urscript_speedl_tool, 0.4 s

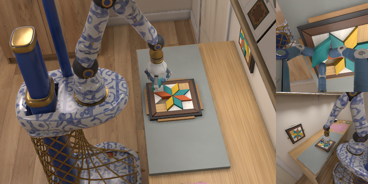R 2 1344 1377, 0 100 1, 77 1 -63, 35, tips 0 -28 133, 20 13 132, -21 13 132. Base. Camera 2230, -5 71 70, 100 7 0

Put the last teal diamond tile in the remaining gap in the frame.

speedl(in_tool([-0.071, 0.135, 0.026, 0.00, 0.01, 0.87]), a=5)
rq_move(219)
set_thumb([0.000, 0.000, 0.000])
set_index([0.000, 0.000, 0.000])
set_middle([0.000, 0.000, 0.000])
set_base([0.000, 0.000, 0.000])
